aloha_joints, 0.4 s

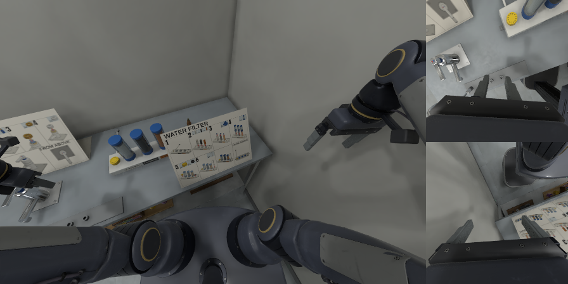R joints 34 -20 16 99 -14 93 -20, 259 -358 382, 0 0 -100, 0 100 0, 110. L joints 2 -4 -51 98 -11 61 119, 255 554 251, 14 6 -99, -14 -99 -8, 35. Torso joints 575. Base. Camera 44 -5 720, 59 -4 -80, -7 -100 0
[0.035, -0.070, -0.898, 1.704, -0.194, 1.070, 2.083, 0.32, 0.590, -0.341, 0.278, 1.724, -0.238, 1.631, -0.348, 1.00, 0.575, 0.000, 0.000, 0.000]

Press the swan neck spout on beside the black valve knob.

[0.277, 0.183, -1.130, 1.439, 0.189, 1.215, 2.273, 0.30, 0.590, -0.341, 0.279, 1.724, -0.238, 1.631, -0.348, 1.00, 0.575, 0.000, 0.000, 0.000]
